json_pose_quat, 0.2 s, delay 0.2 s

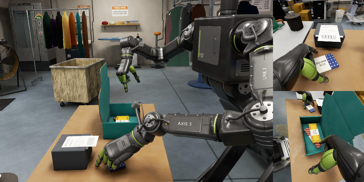R 363 -259 170, -36 3 -93, 74 62 -26, 62, tips 15 -6 124, 15 100 125, 6 44 74, -10 40 66, -22 39 60. L 519 145 16, 13 -51 -85, -97 -24 0, 62, tips 15 5 124, 15 -100 125, 6 -43 74, -10 -40 66, -21 -39 60. Base. Camera 575 826 458, -20 -94 -28, -98 22 -2
{"right": {"position": [0.363, -0.259, 0.170], "rotation": [0.171, -0.430, -0.884, 0.065], "gripper": 0.062, "thumb": [0.015, -0.006, 0.124], "index": [0.015, 0.100, 0.125], "middle": [0.006, 0.044, 0.074], "ring": [-0.010, 0.040, 0.066], "little": [-0.022, 0.039, 0.060]}, "left": {"position": [0.519, 0.145, 0.016], "rotation": [0.169, 0.758, -0.591, 0.218], "gripper": 0.062, "thumb": [0.015, 0.005, 0.124], "index": [0.015, -0.100, 0.125], "middle": [0.006, -0.043, 0.074], "ring": [-0.010, -0.040, 0.066], "little": [-0.021, -0.039, 0.060]}, "base": [0.000, 0.000, 0.000]}

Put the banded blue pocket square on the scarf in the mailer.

{"right": {"thumb": [0.015, -0.006, 0.125], "index": [0.015, 0.099, 0.125], "little": [-0.022, 0.040, 0.059]}, "left": {"position": [0.519, 0.144, 0.014], "gripper": 0.054, "thumb": [0.015, -0.003, 0.125], "index": [0.015, -0.093, 0.125]}}
